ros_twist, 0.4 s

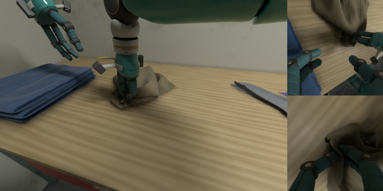R 449 141 851, 5 6 -100, 70 71 7, 0, tips 0 0 144, 12 12 148, -12 18 144. L 472 325 983, 3 -44 -90, -30 -86 41, 56, tips 0 37 145, 12 -36 147, -12 -36 147. Base. Head 15 35. Camera 193 23 1053, 79 21 -57, 26 -97 0

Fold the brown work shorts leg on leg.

right_twist: {linear: {x: -0.006, y: -0.009, z: 0.047}, angular: {x: 0.00, y: 0.00, z: 0.00}}
right_gripper: {position: 0.000}
right_thumb: {thumb_x: 0.000, thumb_y: 0.000, thumb_z: 0.000}
right_index: {index_x: 0.000, index_y: 0.000, index_z: 0.000}
right_middle: {middle_x: 0.000, middle_y: 0.000, middle_z: 0.000}
left_twist: {linear: {x: 0.000, y: 0.000, z: 0.000}, angular: {x: 0.00, y: 0.00, z: 0.00}}
left_gripper: {position: 0.056}
left_thumb: {thumb_x: 0.000, thumb_y: 0.000, thumb_z: 0.000}
left_index: {index_x: 0.000, index_y: 0.000, index_z: 0.000}
left_middle: {middle_x: 0.000, middle_y: 0.000, middle_z: 0.000}
cmd_vel: {linear: {x: 0.000, y: 0.000}, angular: {z: 0.000}}
head: {pan: 0.00, tilt: 0.00}
